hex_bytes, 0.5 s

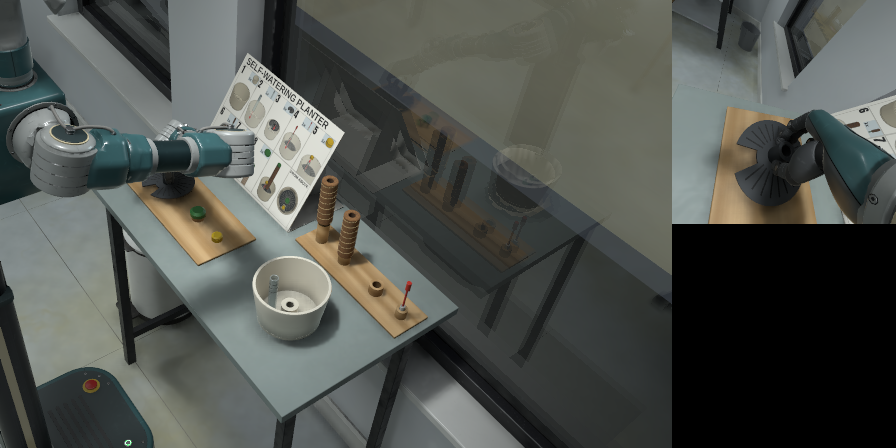R -293 1267 1501, -2 100 0, -19 0 98, 22, tips 15 27 124, 24 63 126, 6 65 125, -10 40 64, -21 40 58. Base. Camera 1313, 8 68 73, 99 -12 0

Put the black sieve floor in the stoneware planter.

7897044EC800800800ECB8068138017F67E17F98007DC7F08027FB7D07FD8017DE800800800
